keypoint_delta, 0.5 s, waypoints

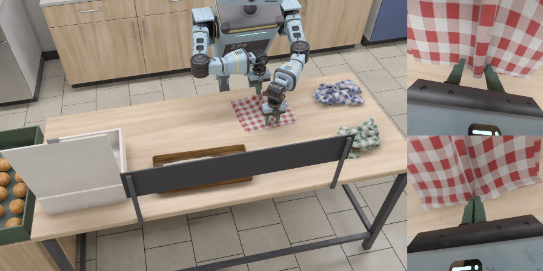R 253 1330 1630, 2 100 -7, -98 1 -19, 2. L 303 1364 1420, 0 100 0, 98 0 19, 44. Base. Camera 1386, -2 71 70, 100 3 0

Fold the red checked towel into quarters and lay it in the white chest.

R500500500495500499504500501 L499505500488500498511500503 B500500500
